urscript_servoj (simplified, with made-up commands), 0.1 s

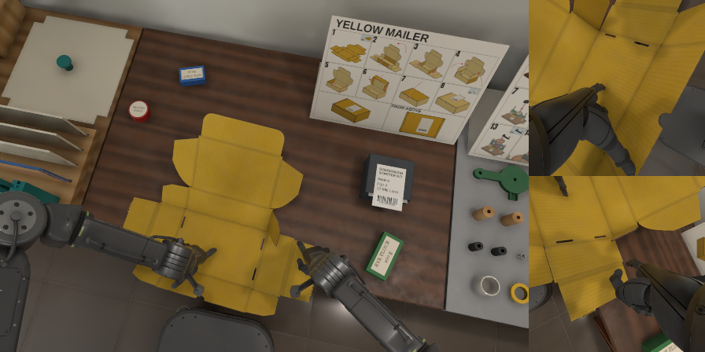R joints 59 62 -88 113 60 -62 30, 408 -247 840, -37 -19 -91, 82 40 -41, 0, tips 36 68 75, 23 119 82, 5 30 61, -7 28 55, -17 29 51. L joints 87 20 -127 110 67 -54 74, 348 52 814, -49 23 -84, -76 36 54, 78, tips 4 14 100, 19 -122 79, 4 -30 61, -8 -28 54, -17 -29 51. Torso joints 760. Base. Camera 342 -141 1830, 28 6 -96, 20 -98 0
right: servoj([1.0372, 1.0905, -1.5277, 1.9684, 1.0490, -1.0854, 0.5176])
right: rq_move(255)
right: set_thumb([0.036, 0.068, 0.075])
right: set_index([0.023, 0.119, 0.082])
right: set_middle([0.005, 0.030, 0.061])
right: set_ring([-0.007, 0.028, 0.055])
right: set_little([-0.017, 0.029, 0.051])
left: servoj([1.5200, 0.3554, -2.2242, 1.9173, 1.1690, -0.9382, 1.2868])
left: rq_move(9)
left: set_thumb([0.004, 0.014, 0.100])
left: set_index([0.019, -0.122, 0.079])
left: set_middle([0.004, -0.030, 0.061])
left: set_ring([-0.008, -0.028, 0.054])
left: set_little([-0.017, -0.029, 0.051])
set_torso([0.760])
set_base([0.000, 0.000, 0.0000])

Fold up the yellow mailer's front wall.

right: servoj([0.9727, 1.1969, -1.5453, 2.0853, 0.9087, -0.9080, 0.4691])
right: set_index([0.022, 0.121, 0.081])
right: set_middle([0.005, 0.029, 0.061])
right: set_little([-0.016, 0.028, 0.051])
left: servoj([1.5255, 0.3043, -2.2230, 1.7963, 1.4148, -0.9745, 1.0306])
left: rq_move(20)
left: set_thumb([0.004, 0.015, 0.100])
left: set_index([0.028, -0.113, 0.088])
left: set_middle([0.004, -0.030, 0.062])
left: set_ring([-0.008, -0.028, 0.055])
left: set_little([-0.016, -0.029, 0.051])
set_torso([0.757])
set_base([0.000, 0.000, -0.0002])
